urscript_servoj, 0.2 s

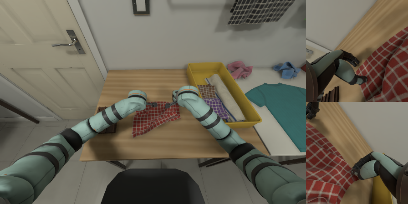R joints 35 24 -30 110 44 -108 73, 514 -125 43, 4 -5 -100, 100 7 3, 0, tips 15 38 103, 18 47 105, 4 42 103. L joints 46 23 -47 101 46 -117 108, 514 81 16, 2 4 -100, -97 -23 -2, 43, tips 13 -12 105, 18 -67 105, 3 -67 105. Torso joints 235. Base. Head 0 46. Camera 143 0 550, 59 0 -81, 0 -100 0
servoj([0.6157, 0.4227, -0.5243, 1.9119, 0.7695, -1.8842, 1.2799]) # right
rq_move(255) # right
set_thumb([0.015, 0.038, 0.103]) # right
set_index([0.018, 0.047, 0.105]) # right
set_middle([0.004, 0.042, 0.103]) # right
servoj([0.7962, 0.4054, -0.8188, 1.7557, 0.7997, -2.0374, 1.8898]) # left
rq_move(120) # left
set_thumb([0.013, -0.012, 0.105]) # left
set_index([0.018, -0.067, 0.105]) # left
set_middle([0.003, -0.067, 0.105]) # left
set_torso([0.235])
set_base([0.000, 0.000, 0.0000])
set_head([-0.0010, 0.7989])

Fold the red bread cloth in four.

set_thumb([0.017, 0.065, 0.086]) # right
set_index([0.016, 0.025, 0.094]) # right
set_middle([0.004, 0.035, 0.099]) # right
servoj([0.7953, 0.4063, -0.8206, 1.7535, 0.7967, -2.0312, 1.8873]) # left
rq_move(116) # left
set_thumb([0.013, -0.011, 0.105]) # left
set_index([0.018, -0.068, 0.105]) # left
set_base([0.000, 0.000, -0.0002])
